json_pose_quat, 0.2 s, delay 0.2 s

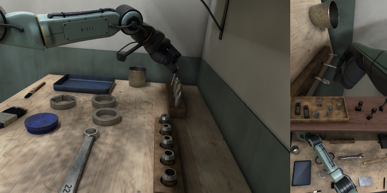R 300 855 94, 60 49 -63, -66 75 -5, 0, tips 22 43 129, 25 66 131, 8 53 80, -13 50 72. Camera 762 264 294, -67 64 -38, 67 74 7
{"arm": {"position": [0.300, 0.855, 0.094], "rotation": [0.408, -0.331, 0.841, 0.130], "gripper": 0.000, "thumb": [0.022, 0.043, 0.129], "index": [0.025, 0.066, 0.131], "middle": [0.008, 0.053, 0.080], "ring": [-0.013, 0.050, 0.072]}}

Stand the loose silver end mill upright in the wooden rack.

{"arm": {"position": [0.299, 0.856, 0.087], "gripper": 0.001, "thumb": [0.022, 0.046, 0.128], "index": [0.025, 0.062, 0.129], "ring": [-0.014, 0.051, 0.071]}}
